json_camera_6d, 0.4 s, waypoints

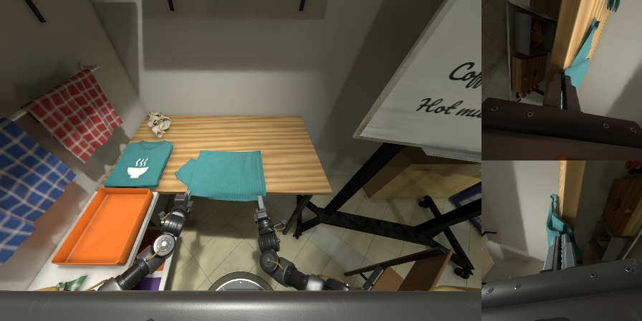R 98 194 810, -9 -73 68, 31 63 71, 3. L -265 169 819, -1 -42 91, 0 -91 -42, 5. Base. Head 0 49. Camera 734, 0 -66 -75
{"right": {"position": [0.098, 0.194, 0.810], "rotation": [0.947, -0.275, -0.165, 0.307, 0.630, 0.713], "gripper": 0.003}, "left": {"position": [-0.265, 0.169, 0.819], "rotation": [-1.000, 0.006, -0.003, -0.004, -0.909, -0.418], "gripper": 0.005}, "base": [0.000, 0.000, 0.000], "head": [0.000, 0.852]}

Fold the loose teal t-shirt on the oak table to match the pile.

{"right": {"position": [0.098, 0.190, 0.806], "rotation": [0.950, -0.274, -0.152, 0.299, 0.651, 0.698], "gripper": 0.001}, "left": {"position": [-0.265, 0.165, 0.814], "rotation": [-1.000, 0.005, -0.004, -0.003, -0.910, -0.414], "gripper": 0.000}, "base": [0.000, 0.000, 0.000], "head": [0.000, 0.852]}
